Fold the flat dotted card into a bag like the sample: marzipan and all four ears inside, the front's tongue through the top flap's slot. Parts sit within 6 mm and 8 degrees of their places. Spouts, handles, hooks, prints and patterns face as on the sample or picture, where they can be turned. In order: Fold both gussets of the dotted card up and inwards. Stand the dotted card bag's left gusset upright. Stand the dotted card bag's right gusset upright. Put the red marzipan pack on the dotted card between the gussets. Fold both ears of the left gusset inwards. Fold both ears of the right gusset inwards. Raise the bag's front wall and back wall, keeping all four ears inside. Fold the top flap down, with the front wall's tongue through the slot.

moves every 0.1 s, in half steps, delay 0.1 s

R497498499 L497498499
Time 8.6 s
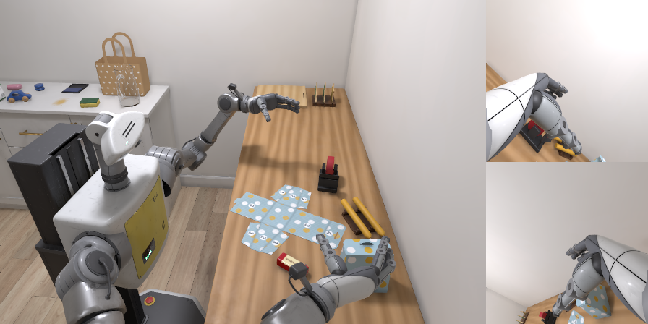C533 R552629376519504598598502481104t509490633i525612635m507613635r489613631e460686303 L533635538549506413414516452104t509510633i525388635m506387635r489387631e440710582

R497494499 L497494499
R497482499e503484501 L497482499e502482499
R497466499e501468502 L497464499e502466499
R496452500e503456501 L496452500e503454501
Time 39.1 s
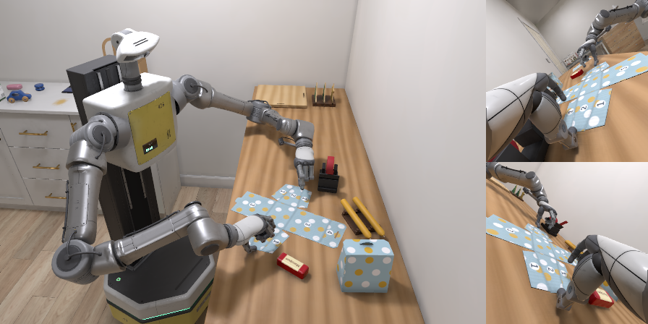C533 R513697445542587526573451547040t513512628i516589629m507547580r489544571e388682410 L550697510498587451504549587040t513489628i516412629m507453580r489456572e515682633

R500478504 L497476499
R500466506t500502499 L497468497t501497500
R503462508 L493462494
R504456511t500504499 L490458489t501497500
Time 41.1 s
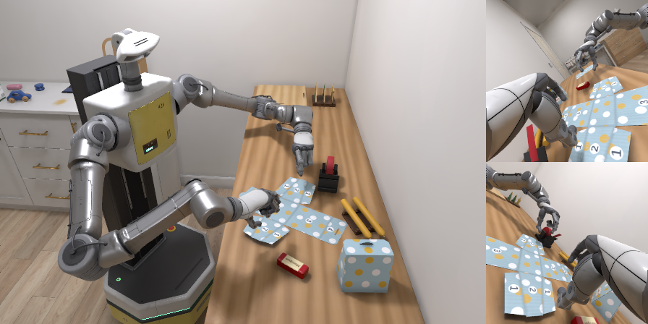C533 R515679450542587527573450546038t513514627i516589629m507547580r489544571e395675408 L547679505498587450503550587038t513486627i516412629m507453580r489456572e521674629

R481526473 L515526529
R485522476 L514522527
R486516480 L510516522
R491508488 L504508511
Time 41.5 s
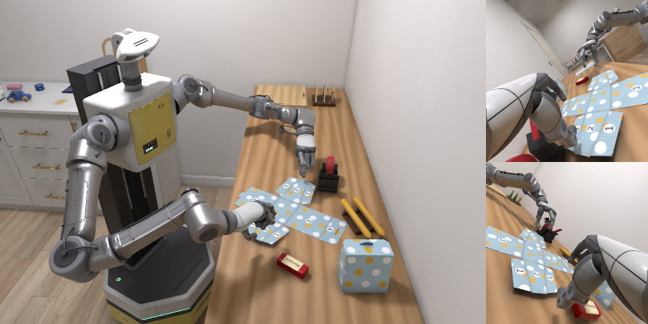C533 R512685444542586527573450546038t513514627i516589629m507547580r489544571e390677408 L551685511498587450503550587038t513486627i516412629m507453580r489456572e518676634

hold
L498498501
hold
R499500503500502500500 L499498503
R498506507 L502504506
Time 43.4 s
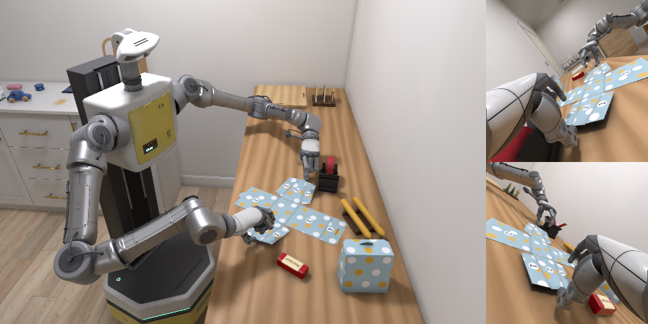C533 R513695451544586524575450542038t513514627i516589629m507547580r489544571e389685412 L555693516495587450508550586038t513486627i516412629m507453580r489456572e517677635

R500498506 L493500494
R500498506
R501496504 L497494499
R501490502 L497490499
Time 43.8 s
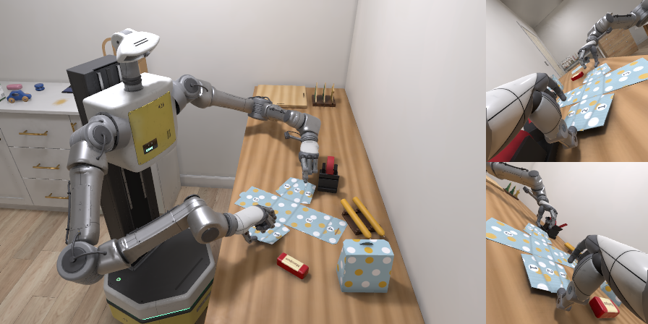C533 R513695452544587524576450542040t513512627i516589629m507547580r489544571e390686412 L554693514495587451508550586040t513488627i516412629m507453580r489456572e517678635

R499484503t500502501 L497486497
R500478504 L494480496t501497500
R502472506t500503500 L493474494
R503468509 L493470492
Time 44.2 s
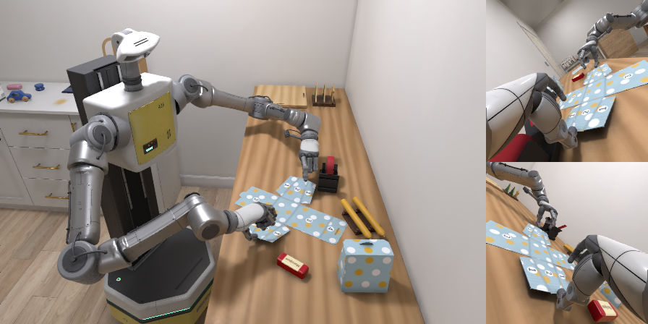C533 R514692452544587524575450542040t513511628i516588629m507547580r489544571e391684412 L554691514495587451508550586040t513488628i516412629m507453580r489456572e517677634

R507464512 L490466489t501497500
R509462518t500503500 L487464483
R511460524t500503500 L484462480
R513462525 L483464477
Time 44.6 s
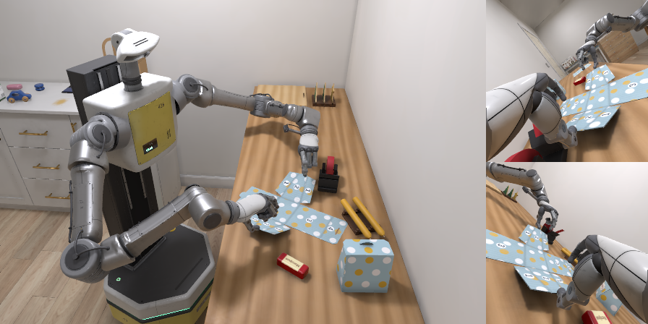C533 R515684455544587524576450542039t513512628i516588629m507547580r489544571e396681411 L552683511496587451508549587039t513488628i516412629m507453580r489456572e520673632

R517464528 L482468475t501497500
R517468528 L482472475
R514476527t500504499 L483478477
R513482523 L484484480
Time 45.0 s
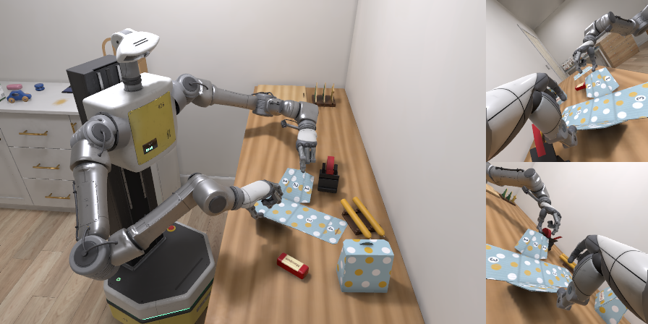C533 R518677460544587524576450543039t513513628i516589629m507547580r489544571e401679411 L549676507496587451508549587038t513487627i516412629m507453580r489456572e522671630

R508490516 L488490485t500498501
R503496509 L493496492
R497502499t500500501 L499502503
R492508490t500499501 L506510511
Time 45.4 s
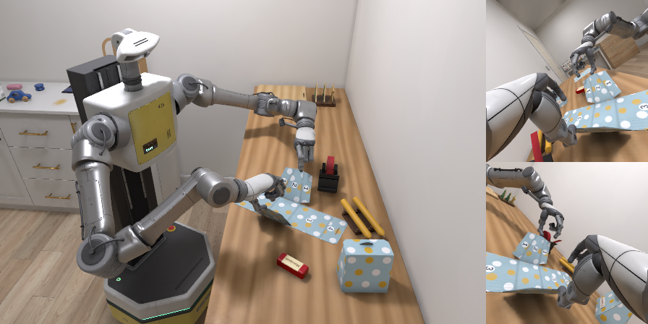C533 R520674463544587524576450542035t514516627i516589629m507547580r489544571e405679412 L547674504496587451508549587036t513485628i516412629m507453580r489456572e523670628

R487516481 L511518519
R482522475t500499501 L516524526t500501500
R478528470 L517528530
R478528470t500499500 L517528530t500501500
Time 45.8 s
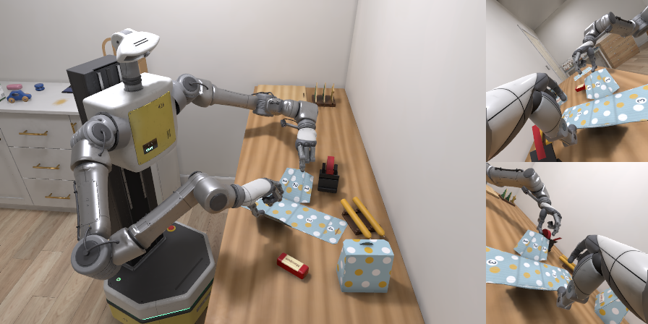C533 R518678458544587524575450542037t513514628i516589629m507547580r489544571e398680411 L550678508495587450508550586037t513485628i516412629m507453580r489456572e521672631

R479528472 L517526530t500501500
R479526473 L517524528
R483520477 L514522527
R486516480 L512516521
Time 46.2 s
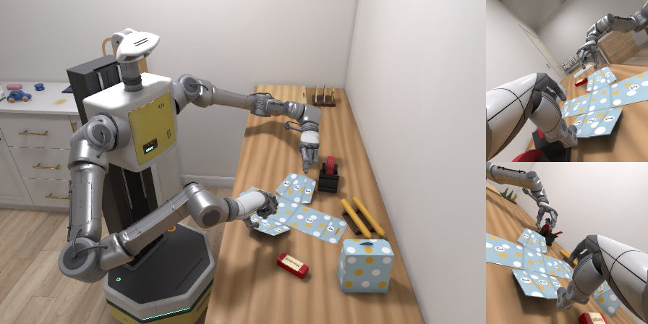C533 R514683453544586524575450542038t513514628i516589629m507547580r489544571e393680410 L554683514495587450508550586037t513486628i516412629m507453580r489456572e519673634

R491508488 L507508512
hold
hold
hold
R481492507 L499502496
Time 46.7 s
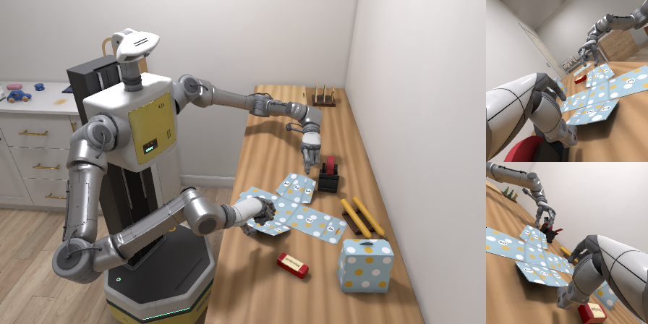C533 R512686450544586524575450542038t513514628i516589629m507547580r489544571e390680409 L556686517495587450508550586038t513486628i516412629m507453580r489456572e518674636

R463484516 L501506491
R438474527 L501506485
R424470543 L499506481
R440486569 L492504479
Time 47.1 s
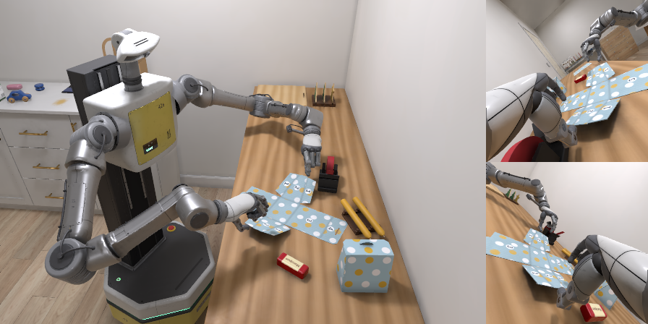C533 R503682454544586524576450542038t513514628i516588629m507547580r489544571e381679408 L556687514495587450508550586038t513486628i516412629m507453580r489456572e519675633

R469508590501498502500 L486502480
R495522602501496502500 L486500480
R507528606 L485498476
R511530605500496500500 L482498475e506500483
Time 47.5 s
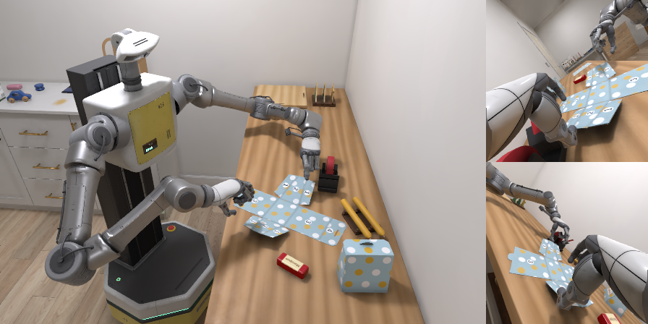C533 R497683471543587525575450543038t513513628i516588629m507547580r489544571e384687412 L554688510495587450508550586038t513486628i516412629m507453580r489456572e519676631

R509528599 L481498477e505500485
R506520579 L487496488e504500492
R502512552500498500500 L496498500
R501506525 L503498508
